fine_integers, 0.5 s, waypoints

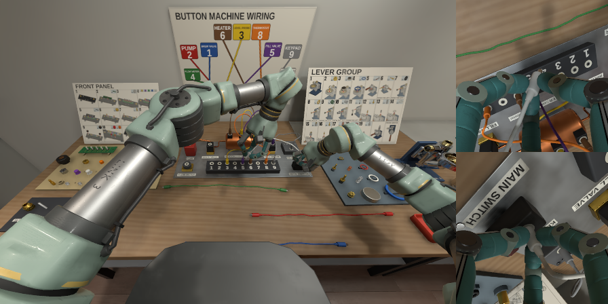R 592 -312 51, 46 15 -88, 83 29 48, 7, tips 0 -11 142, 9 8 143, -10 7 144. L 518 -77 164, -6 28 -96, -20 94 29, 9, tips 0 14 144, 9 -7 144, -10 -7 145. Base. Head 0 42. Camera 107 -2 550, 74 0 -68, 0 -100 0
59213,-31225,5073,16095,22738,5787,747,0,-1105,14229,914,762,14325,-976,741,14363,51779,-7700,16424,3238,-30615,-4542,891,0,1444,14411,877,-652,14400,-982,-688,14496,0,0,0,-12,7406

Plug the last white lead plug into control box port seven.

59305,-31243,5356,16155,22812,5717,0,0,-345,13870,-217,-29,13644,167,-42,13686,51901,-7757,16362,3234,-30610,-4547,0,0,1043,14216,-623,-337,13529,693,-244,13597,2,5,-4,-25,7406
